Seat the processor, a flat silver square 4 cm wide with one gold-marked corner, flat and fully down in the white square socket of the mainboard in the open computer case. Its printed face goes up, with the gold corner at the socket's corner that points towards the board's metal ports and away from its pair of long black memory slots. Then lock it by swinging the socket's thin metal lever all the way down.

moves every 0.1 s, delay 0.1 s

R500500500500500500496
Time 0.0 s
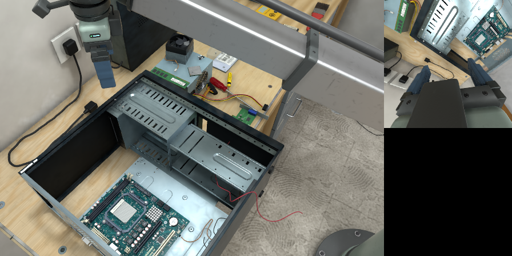C553 R455610377499600500520500402094e478560371

R504502506501496502500
R510504515503490505488
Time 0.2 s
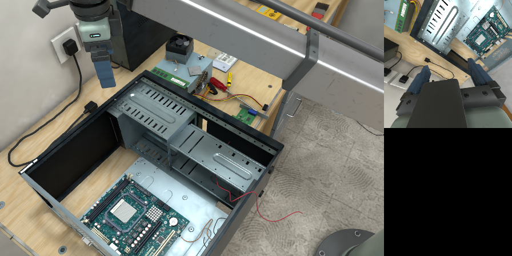C553 R455610377499600500521500402094e478560371

R519507526505483508500
R524510534507477510489
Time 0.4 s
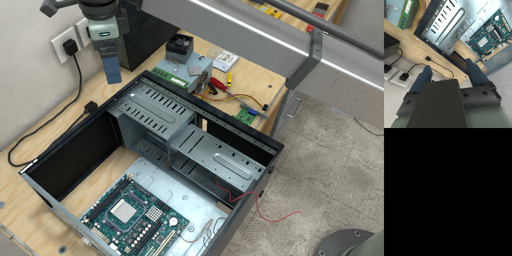C553 R457611381495600502529504405082e481561373

R528512540509473511500
R530512543512470512492
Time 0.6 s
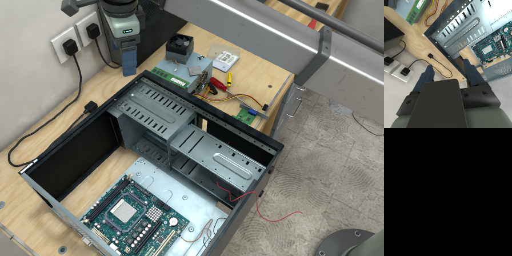C553 R463613389486599506545511412074e490563377

R533513546514469510500
R535513547515468508493
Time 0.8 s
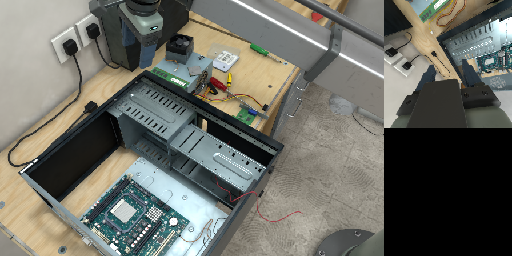C553 R469615398476597510562523425066e502567382

R536514547516468505500
R537513546517469502493
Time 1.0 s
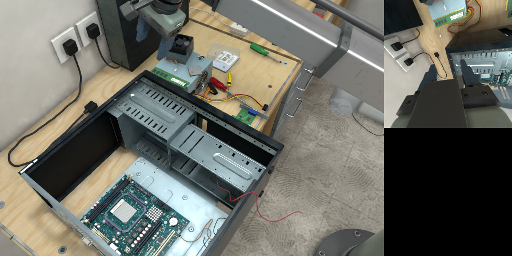C553 R476618408469594514575534444059e514571389

R539515547517469498500
R538517545515469494497
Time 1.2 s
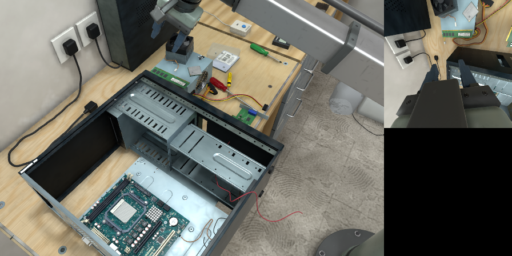C553 R484621418464592518585540467052e524575395

R535521541510470488500
R531526536503472482500
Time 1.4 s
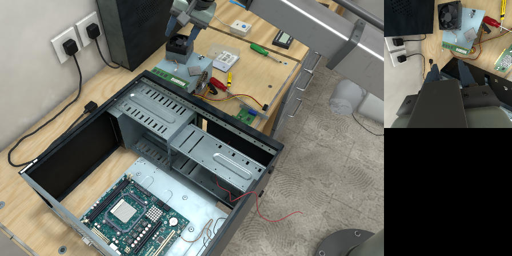C553 R492625427465591520592538490049e532579402

R522528528496478478500
R514525518492485477500
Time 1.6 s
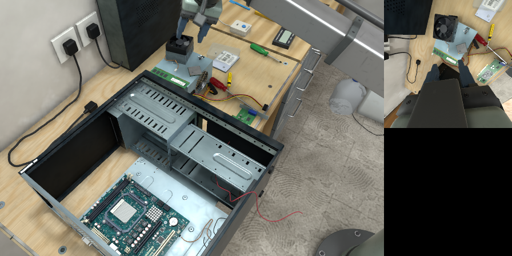C553 R498631434475596514597524509049e534582410

R508520511491490480500
R505515507492493485500
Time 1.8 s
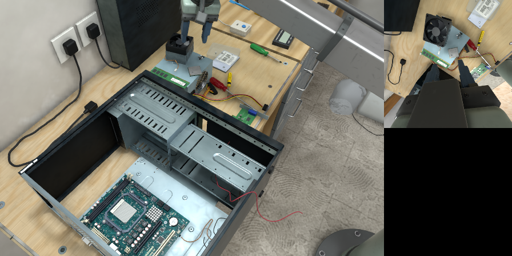C553 R501636437489599507598509517049e529584418

R503509504495496491500
hold
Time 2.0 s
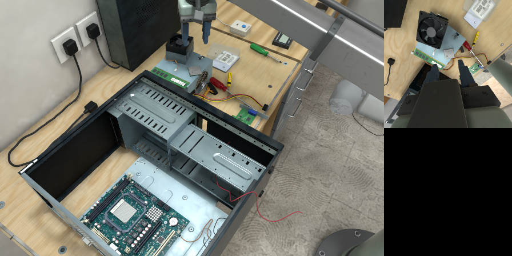C553 R502638438498600501598502521049e524586424

hold
hold
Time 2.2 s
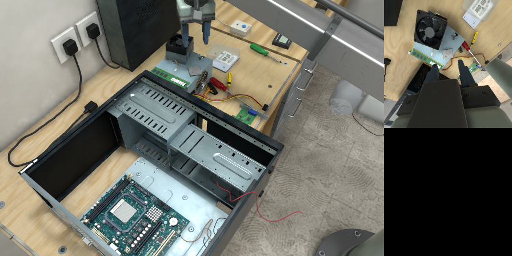C553 R502639439500600500598500522049e522587425

R500502499
R500514498
R500529496
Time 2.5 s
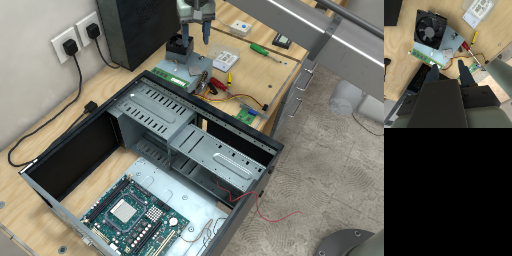C553 R502639439500600500598500522049e522587425

R500539495
R500542495
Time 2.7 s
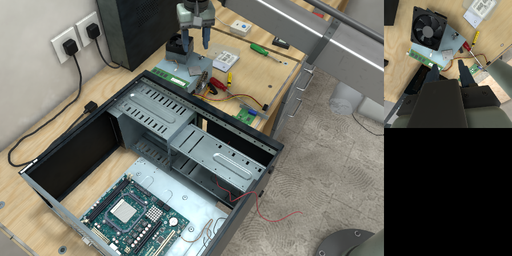C553 R502645438500600500598500522049e522592424

R500538497
R500529498
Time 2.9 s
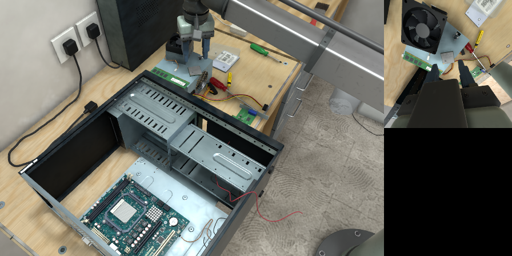C553 R502654437500600500598500522049e523600423

R500515499
hold
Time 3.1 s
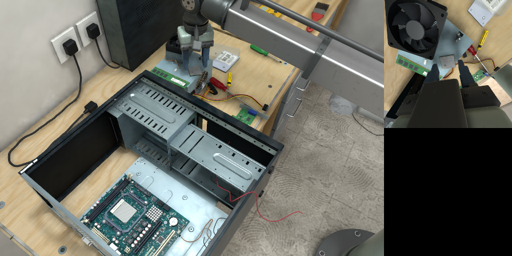C553 R502660436500600500598500522049e523606423

hold
hold
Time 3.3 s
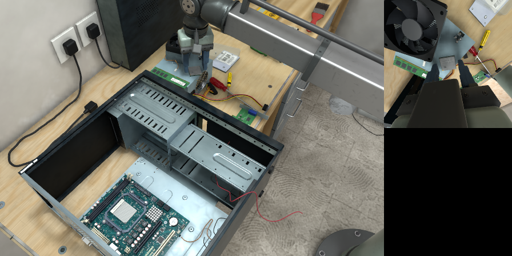C553 R502661436500600500598500522049e523607423

R500501500
R500504501
R500506501
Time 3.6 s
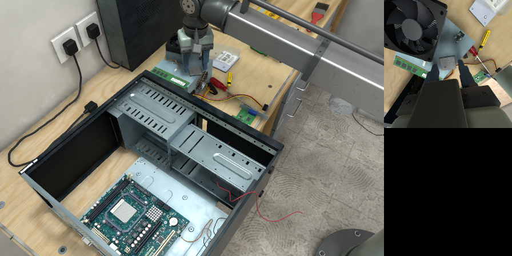C553 R502661436500600500598500522049e523607423

R500506500
R500505500
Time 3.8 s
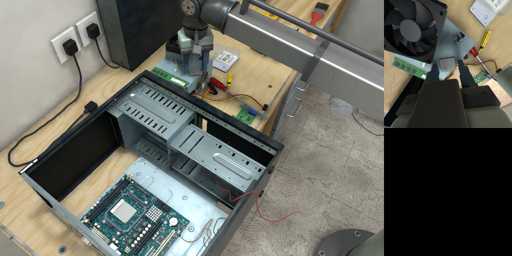C553 R502663437500600500598500522049e523608423

R500503500
R500502500
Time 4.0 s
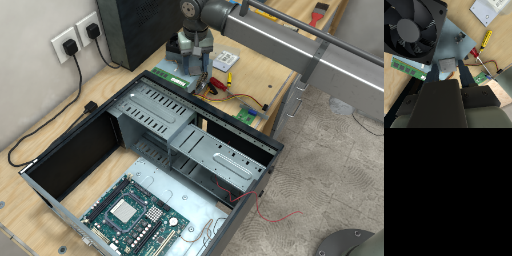C553 R502664436500600500598500522049e523609423

R500502500
R500503500
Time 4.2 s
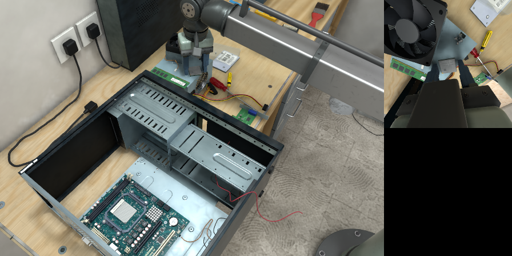C553 R502664437500600500598500522049e523610423

R500503500
R500500500
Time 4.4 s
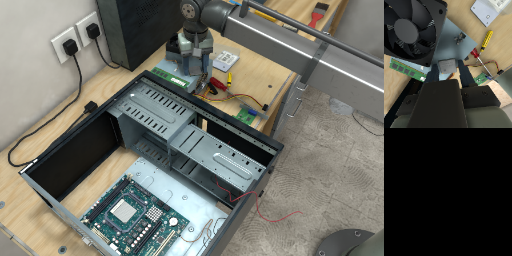C553 R502665437500600500598500522049e523610423

hold
hold
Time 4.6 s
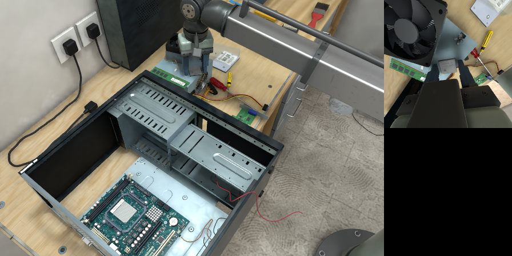C553 R502665437500600500598500522049e523610423

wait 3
R500499500
R500498500500500500484
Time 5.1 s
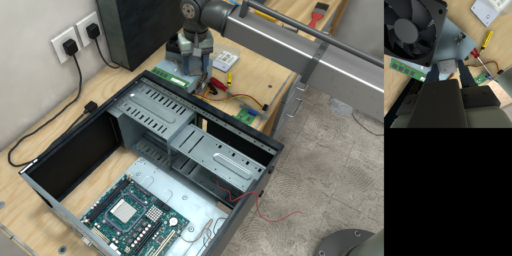C553 R502665437500600500598500522049e523610423

R500498500
hold
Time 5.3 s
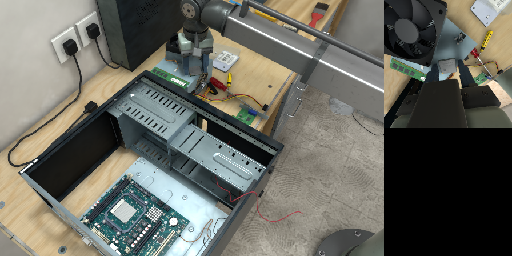C553 R502664437500600500598500522049e523610423

hold
hold
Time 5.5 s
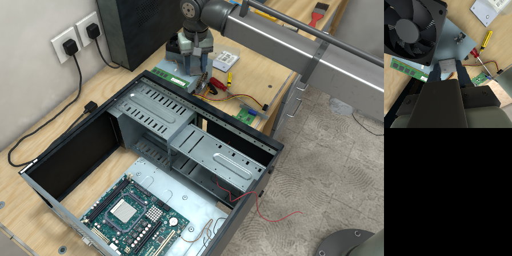C553 R502664437500600500598500522038e523609423

hold
R500500500500500500495
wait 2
R500486499500500501500
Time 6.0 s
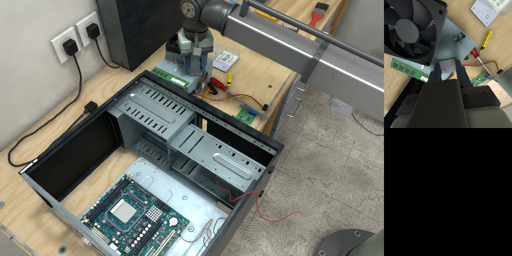C553 R502664437500600500598500522037e523609423

R499470498502499503500
R498455495506498509500
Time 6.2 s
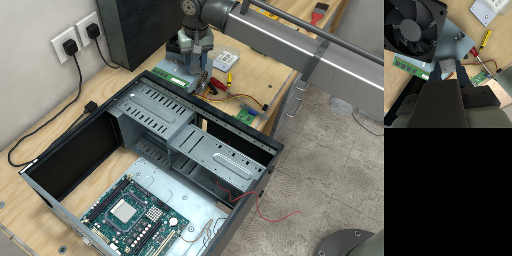C553 R502660436499600500598501522037e523608423

R496447490510496516500
R494443483513494521500
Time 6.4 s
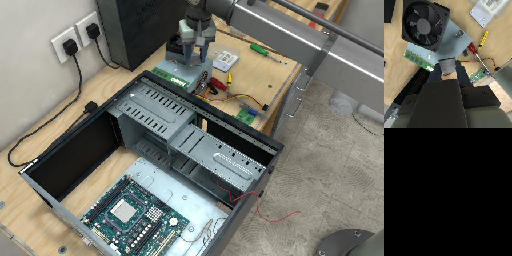C553 R501650435491599506597507524037e526600420

R490444474514493522500
R484456461512492519500
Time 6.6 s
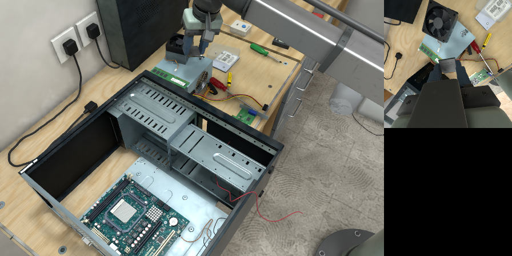C553 R500639431476596514594519529037e533591413

R478471449509491515500
R474486442506490511500
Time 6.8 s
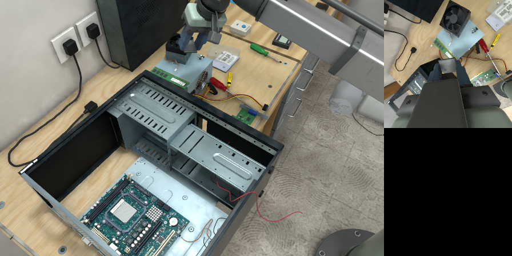C553 R496630422463591520589528537037e538585402

R474494439504490508500
R474499439503490505500
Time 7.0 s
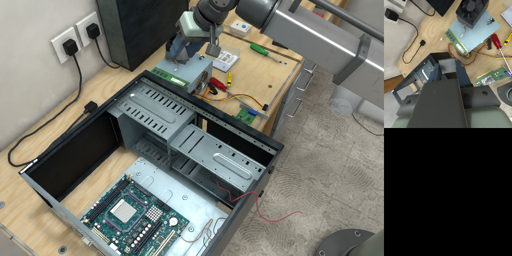C553 R491628410455587521584533544037e539584390

R473500437503490504500
R474500439502490502500
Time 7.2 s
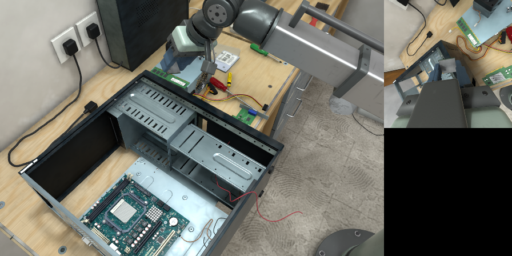C553 R485628397451585520579534551037e537585379

R474500438502490500500
R474500439501490498500
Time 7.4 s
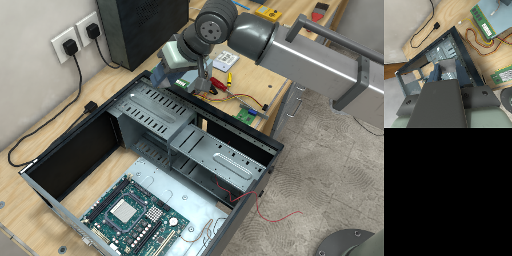C553 R480628384449584517575534557037e533586369

R474500440500490496500
R474500439500490493500
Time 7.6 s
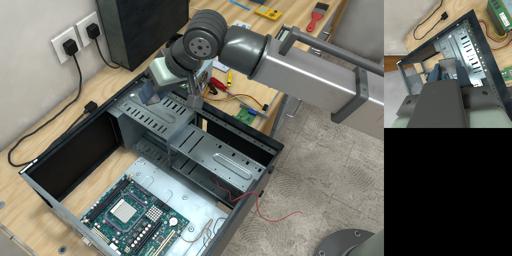C553 R474628372449585515571532562037e528586359

R475501439500490492500
R475504440499490490500
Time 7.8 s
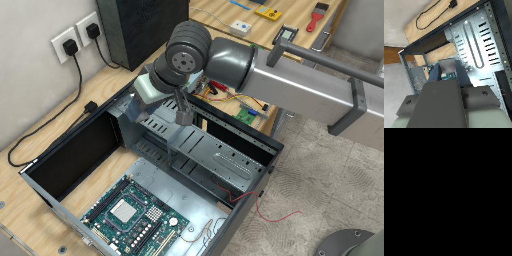C553 R469628359453588511568528567037e522584350

R476509443498490488500
R478521449497491484500
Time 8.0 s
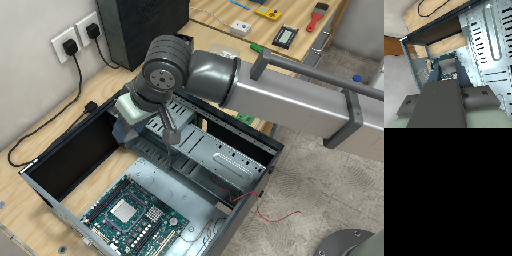C553 R464629346459591508565524572037e514583341

R482532458498492480500
R486542469498493478500
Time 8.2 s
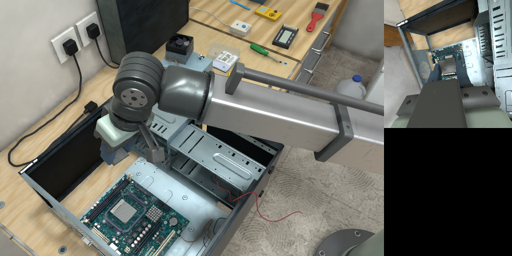C553 R460634336470595504563517576037e504584333

R492542481498495479500
R495538488498496483500
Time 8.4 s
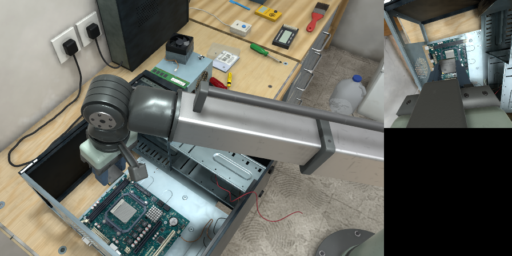C553 R457643330485599502562508578037e493589328

R497526493499498488500
R499514496499499494500
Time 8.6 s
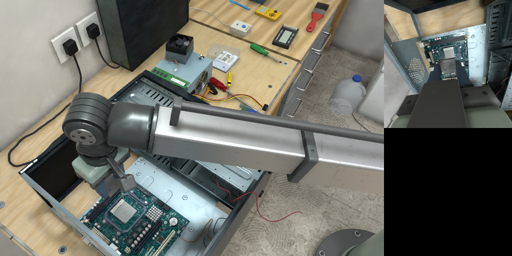C553 R456650328496600500560502580037e484596327

hold
hold
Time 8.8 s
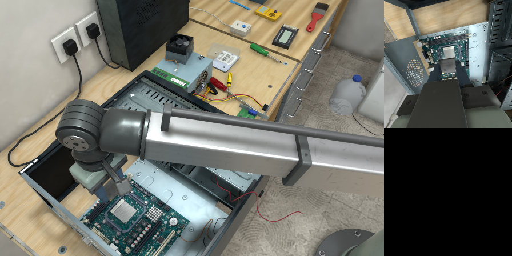C553 R456652327500600500560500580037e481598326

hold
R503510499
R506522498
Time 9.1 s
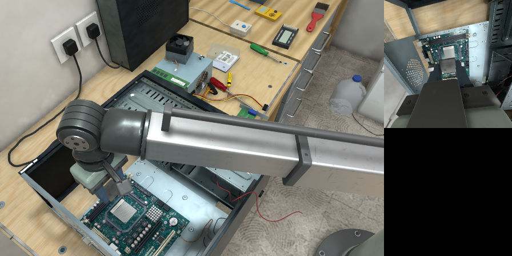C553 R456652327500600500560500580037e481599326

R507533497
R507536497500499500500
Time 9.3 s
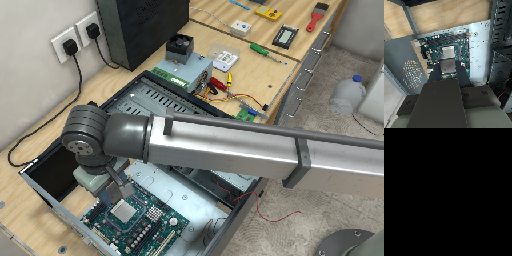C553 R457657327500600500560500580037e482602326

R505536497
R502533498
